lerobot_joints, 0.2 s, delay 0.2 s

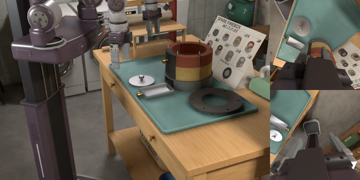R joints -13 -2 38 116 0 28 14, 327 -125 304, 0 0 -100, 0 -100 0, 94. L joints 45 15 33 111 15 20 96, 301 400 253, 9 -4 -100, 42 91 0, 46. Torso joints 919. Base. Camera 807 -1268 792, -31 84 -45, 94 33 -4
{"right_j1.pos": -13.4, "right_j2.pos": -2.3, "right_j3.pos": 38.4, "right_j4.pos": 115.7, "right_j5.pos": -0.1, "right_j6.pos": 28.3, "right_j7.pos": 13.5, "right_grip.pos": 100, "left_j1.pos": 44.8, "left_j2.pos": 14.6, "left_j3.pos": 33.4, "left_j4.pos": 111.0, "left_j5.pos": 15.0, "left_j6.pos": 19.6, "left_j7.pos": 96.4, "left_grip.pos": 49, "t1.pos": 919.5, "forward.pos": 0.0, "left.pos": 0.0, "turn_left.pos": 0.0}

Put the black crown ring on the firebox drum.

{"right_j1.pos": -13.4, "right_j2.pos": -2.4, "right_j3.pos": 38.4, "right_j4.pos": 115.7, "right_j5.pos": -0.1, "right_j6.pos": 28.3, "right_j7.pos": 13.4, "right_grip.pos": 100, "left_j1.pos": 44.7, "left_j2.pos": 14.6, "left_j3.pos": 33.4, "left_j4.pos": 111.0, "left_j5.pos": 14.9, "left_j6.pos": 19.5, "left_j7.pos": 96.6, "left_grip.pos": 49, "t1.pos": 919.5, "forward.pos": 33.3, "left.pos": -34.6, "turn_left.pos": 14.3}
